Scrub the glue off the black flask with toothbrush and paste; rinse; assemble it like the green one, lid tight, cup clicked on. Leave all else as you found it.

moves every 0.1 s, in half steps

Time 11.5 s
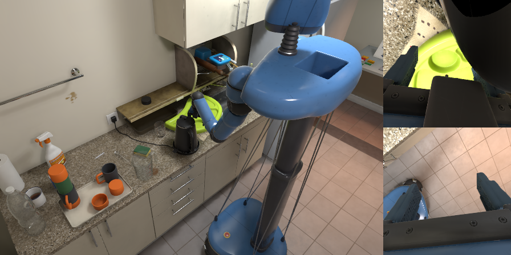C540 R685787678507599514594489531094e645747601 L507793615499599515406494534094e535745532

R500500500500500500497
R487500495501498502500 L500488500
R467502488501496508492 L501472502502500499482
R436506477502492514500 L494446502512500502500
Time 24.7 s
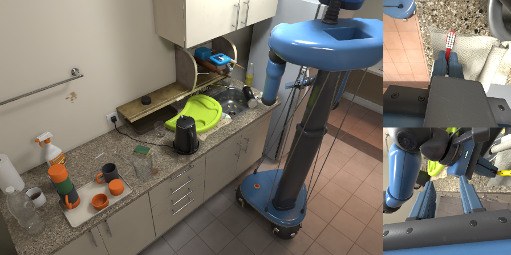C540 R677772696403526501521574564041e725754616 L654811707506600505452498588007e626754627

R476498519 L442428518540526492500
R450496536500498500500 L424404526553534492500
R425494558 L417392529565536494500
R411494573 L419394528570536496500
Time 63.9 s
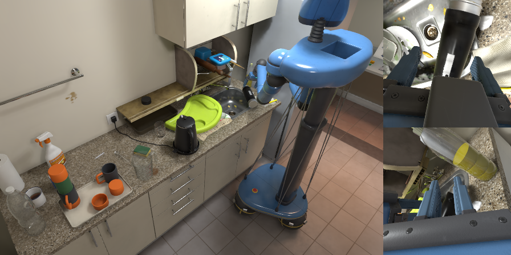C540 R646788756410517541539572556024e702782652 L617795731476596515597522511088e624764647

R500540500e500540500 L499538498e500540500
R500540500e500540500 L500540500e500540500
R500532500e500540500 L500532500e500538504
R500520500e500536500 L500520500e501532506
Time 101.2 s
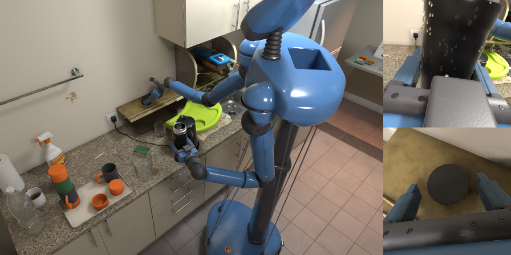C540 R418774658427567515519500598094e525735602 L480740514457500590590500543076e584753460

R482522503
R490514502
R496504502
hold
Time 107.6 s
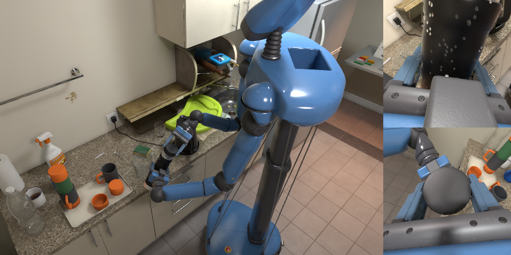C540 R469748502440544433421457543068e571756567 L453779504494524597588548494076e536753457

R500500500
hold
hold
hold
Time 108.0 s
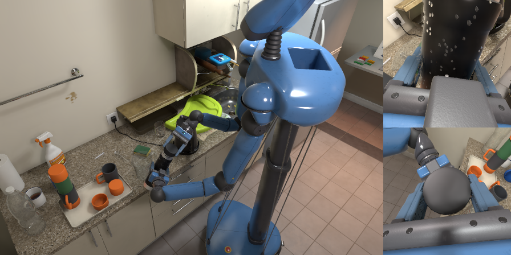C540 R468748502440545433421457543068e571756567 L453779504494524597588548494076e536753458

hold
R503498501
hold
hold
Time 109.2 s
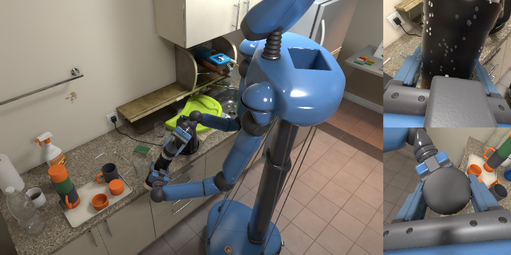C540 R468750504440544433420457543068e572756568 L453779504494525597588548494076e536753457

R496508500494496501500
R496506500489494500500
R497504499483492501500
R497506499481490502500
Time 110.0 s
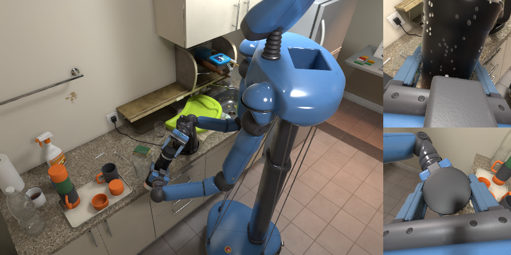C540 R466753503448528420417464542068e573756568 L453779504494524597588548494076e536753458

R497508497
R497510497498498501500
R495508498
R495508498
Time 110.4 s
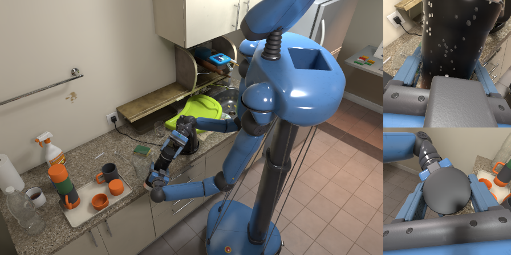C540 R465755503449527419416464541068e572756568 L453780504493525597588548494076e536753457

hold
hold
hold
hold
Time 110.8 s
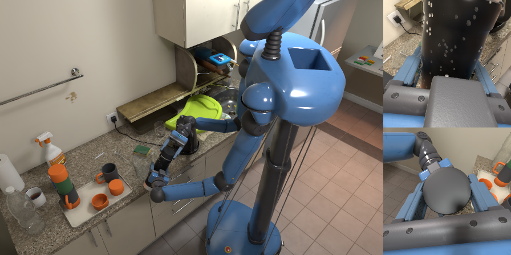C540 R465755503449527418416465541068e571756567 L453780504493525597588547494076e536753457

L503492503505494502500
L501492502510486504500
L499490503517474508500
L498488501521466513500
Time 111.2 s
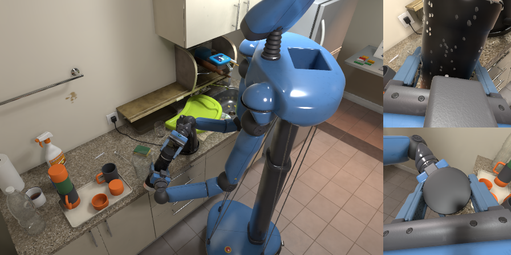C540 R465755503449527418416465541068e571756567 L452780504481518597586550507076e541754458

L498488501523462514500
R499506498500502500500 L498488501525460513500
L498488501523460514500
L497488499522462515500
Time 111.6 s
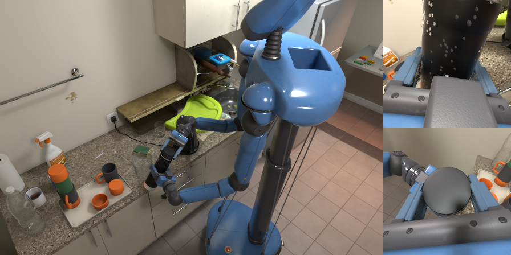C540 R465755503449527418416465541068e571756567 L451778504452499588574553541076e555756460

L499490498518470512500
L501492497512480508500
L502492499506490504500
R497504497500500500520
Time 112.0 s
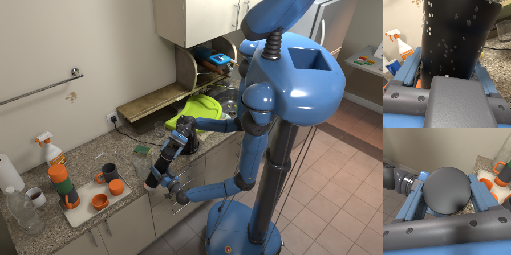C540 R465755503449527418416465541068e571756567 L450778503439489578564552557076e561756461

L503494503
hold
hold
R503500501502502499500
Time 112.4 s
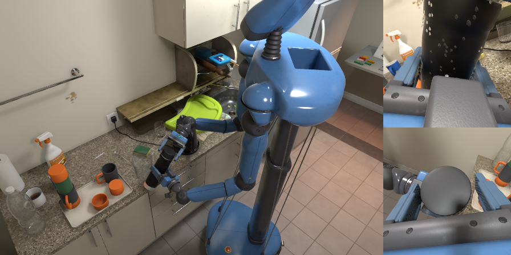C540 R464756502449527418416465541088e571756567 L450778503439489578563552557076e561756461

R503500501511506495500
R502502499525506492500
R500504500545500489500
R500506504564492492500
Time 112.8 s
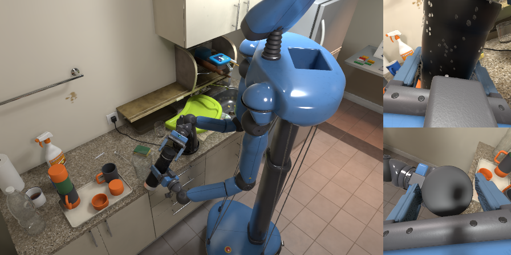C540 R465757502449545426415462536088e567756566 L451777503439488578563552557076e561756461

R501506506575476503500
R502504506580456514500
R503502507579446523500
R503500507578442530500
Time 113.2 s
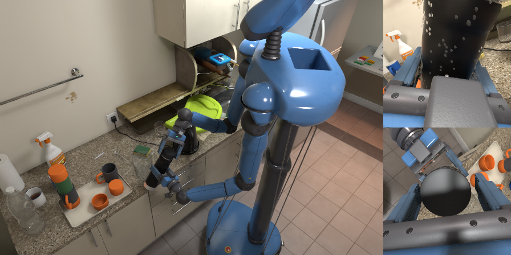C540 R465758504460577451417446483088e552754559 L450778503439489578563552557076e561756461

R503500507574438536500
R502498506569436540500
R502498504562430539500
R501498502555422533500
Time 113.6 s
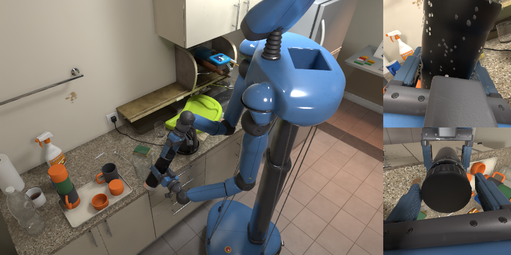C540 R465758505454585474457453423088e549752554 L450777503439488578563552557076e561756461

R499498503549416529500
R500498500549412527500
R500500500550412526500
R502500499550412524500
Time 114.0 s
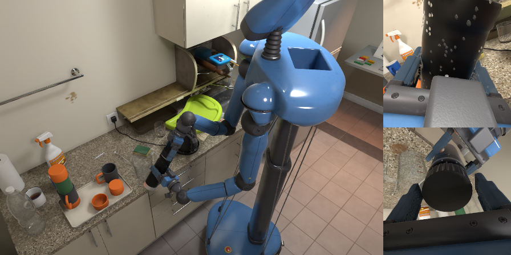C540 R465758505452585476524486404088e550752554 L450778503439489578563552557076e561756461

R502500499548412525500
R500498500548412525500
R501498502550412526500
R501500502545418524500
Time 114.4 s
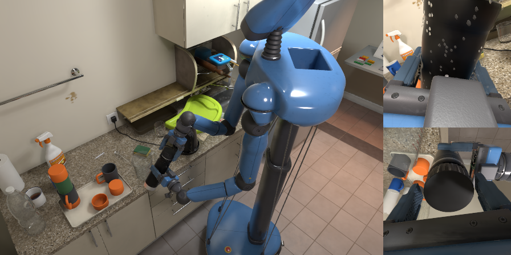C540 R465757505453585476577527443088e549752554 L450777503439489578563552557076e561756461

R502500499528450514500
R502500499510484504500
hold
hold
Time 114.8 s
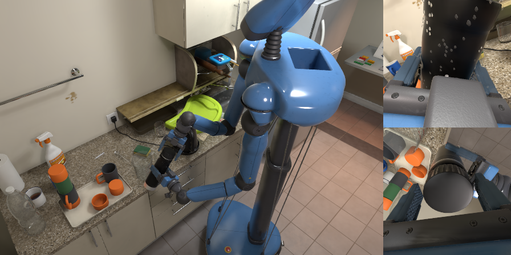C540 R465758505453585476586538466088e549752554 L450778503439489578563552557076e561756461

hold
hold
L501496502
hold
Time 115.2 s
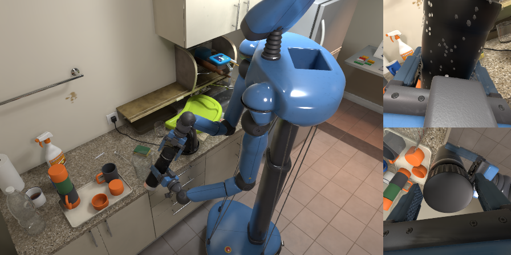C540 R465758505453585476586538465088e549752554 L450777503439489578563552557076e561756461

L501498502
hold
hold
R500498500520462511500
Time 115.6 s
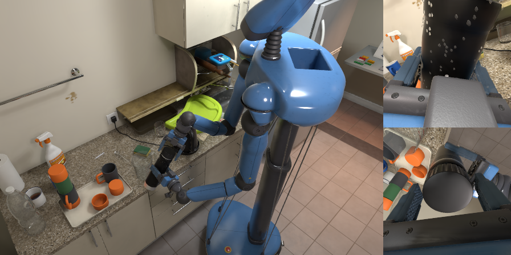C540 R465758505453585476586538465088e549752554 L450777504439489578563552557076e561756461

R500498500543424523500
R501498502549412527500
R503500501548412525500
R502500499550414524500
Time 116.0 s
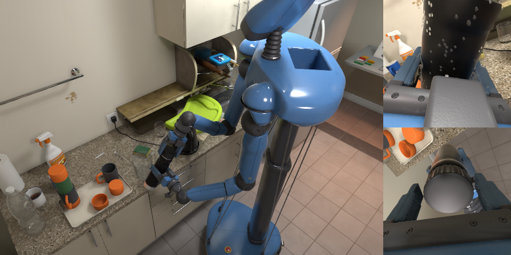C540 R465757505453584475577553534088e550752554 L450777504439489578563552557076e561756461

R502500499550412526500
R502498499548412525500
R500498500548414525500
R500500500548416525500
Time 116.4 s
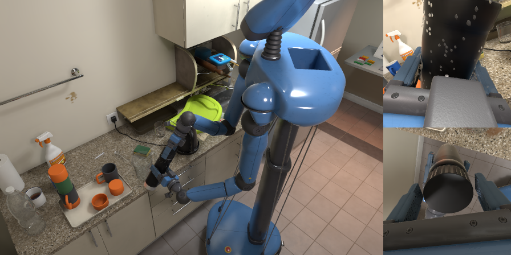C540 R465757505453585475525540588088e549752554 L450777504439489578563552557076e561756461

R503500501545420524500
R503500501534438518500
R500498500523460512460
R500500500511480506460
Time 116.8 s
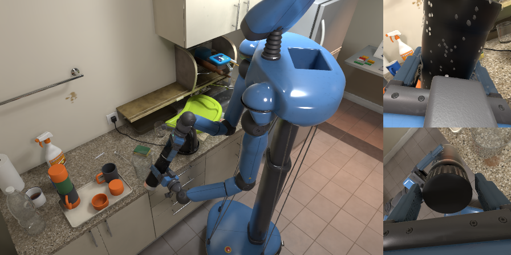C540 R465758505452584475476514596088e550752554 L450777504439489578563552557076e561756461

R500500500503494501460
R501500502500500500460
R502498499500502500490 L503498501501500502500
R502498499500502500490
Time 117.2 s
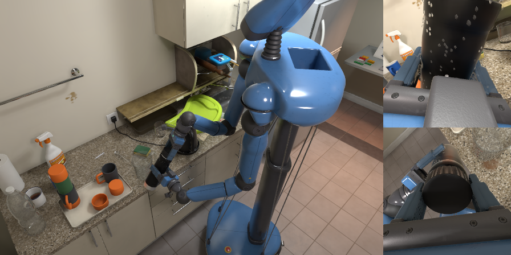C540 R465758505452584476474513596070e550752554 L450777504439488578563552557076e561756461

R500498500500500500490 L502498499
R500498500
hold
hold
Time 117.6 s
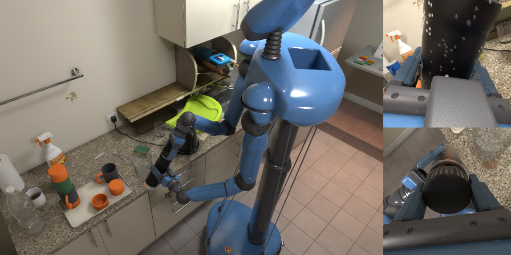C540 R465758505453585476473513596070e550752554 L450777504439488578563552558076e561756461

hold
hold
R500500500478538490500
R500500500458576479500
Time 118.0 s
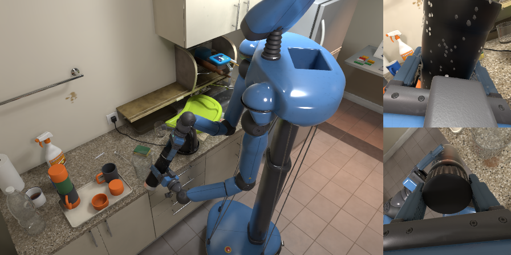C540 R465758505452585475485520597070e550752554 L450777504439488578563552558076e561756461

R500500500450588476500
R500500500450588474500
R500500500450590474500
R500500500450588474500
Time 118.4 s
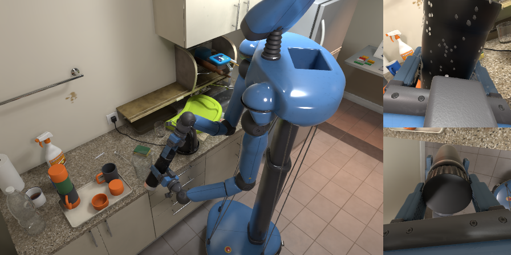C540 R465758505452585476552549570070e550752554 L450777504439488578563551558076e561756461

R499500498450588474500
R501498497450590474500
R501498497450590476500
R499500498450588476500
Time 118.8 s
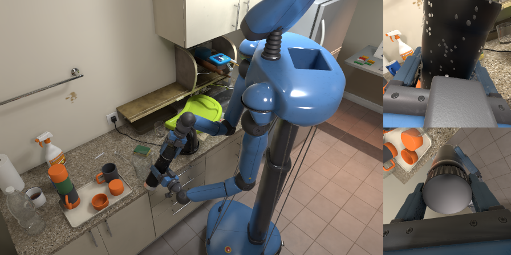C540 R465758505452585476587549500070e550752554 L450777503439488578564551558076e561756461

R499498498448588474500
R500498500448588474500
R500498500450588474500
R499498498450588474500
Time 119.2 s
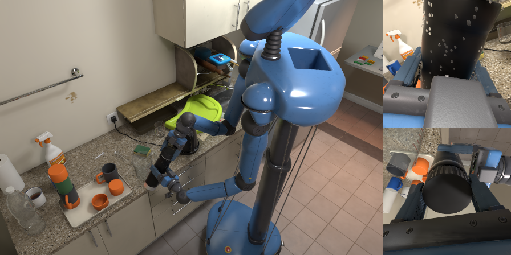C540 R465758505453585476569519431070e550752554 L450777503438489578564551558076e561756461

R499498498450590474500
R499498498449590476500
R499498498449588476500
R498498501450588476500
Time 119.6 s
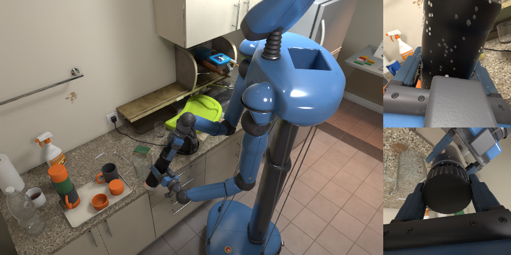C540 R465758505453585476509478403070e550752554 L450777503438489578563551558076e561756461

R498498501450588474500
R498498501449590476500
R499498498449590476500
R499498498450590476500
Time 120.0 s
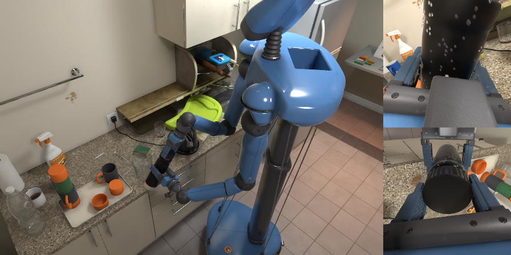C540 R465759505453585476443450435070e550752554 L450777504438489578563552558076e561756461

R498498501450588476500
R498498501451586477500
R498498501460570482500
R500498500470552487500
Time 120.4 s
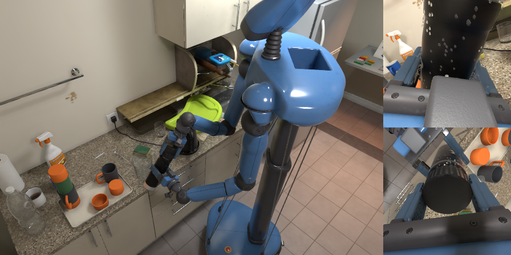C540 R465759505453585476413451499070e550752554 L450777504439488578563552557076e561756461

R500498500476544489500
R500498500476544489500
R498498501476544489500
R498498501476542489500
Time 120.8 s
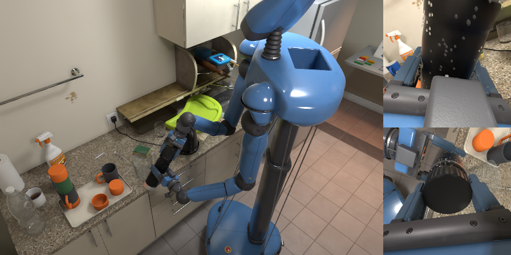C540 R465759505453585476414463536070e549752554 L450777504439489578564552557076e561756461

R498498501476542491500
R500500500476544489500
R500498500476546489500
R500498500476542491500
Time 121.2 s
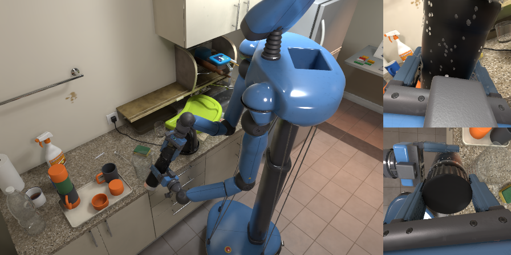C540 R464759505453585476428479566070e549752554 L451778504440489579565552556076e561756461

R499498498484528494500
R501498502508488503500 L500498500501498502500
L502500504500500500490
L501498502500498500490
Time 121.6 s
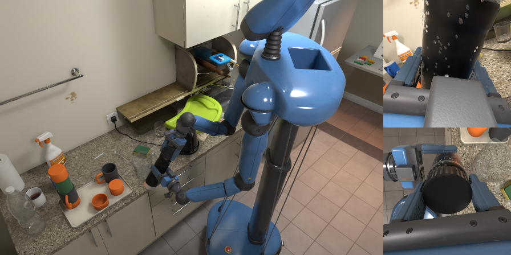C540 R464759505453585476429479567070e550752554 L451778504440489579565552556075e561756461

L501498502500500500490
hold
L500498500
hold
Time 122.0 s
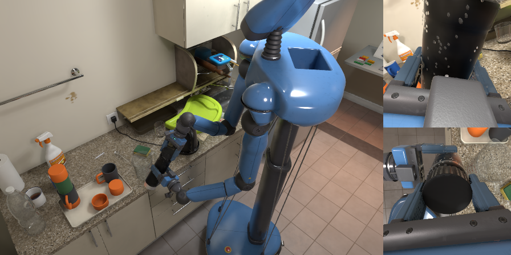C540 R464759505453585476429479567070e550752554 L451778504440489579564552556075e561756461

R502500499
hold
hold
hold
